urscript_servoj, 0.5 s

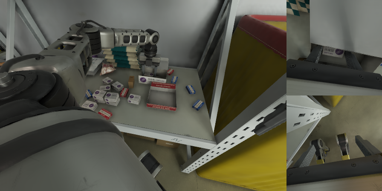R joints 110 33 -83 117 -67 98 -94, 330 -87 728, 0 0 -100, 0 -100 0, 110. L joints 89 59 -99 68 93 -81 44, 505 438 539, 0 0 -100, 56 -83 0, 59. Torso joints 46. Base. Head 47 46. Camera 95 59 921, 48 51 -72, 73 -69 0
servoj([1.9155, 0.5830, -1.4508, 2.0433, -1.1701, 1.7076, -1.6358]) # right
rq_move(0) # right
servoj([1.5535, 1.0225, -1.7293, 1.1940, 1.6255, -1.4083, 0.7605]) # left
rq_move(117) # left
set_torso([0.046])
set_base([0.000, 0.000, 0.0000])
set_head([0.8140, 0.7987])

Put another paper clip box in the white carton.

servoj([1.6168, 1.0445, -1.7002, 1.2319, 1.6215, -1.4959, 0.7766]) # left
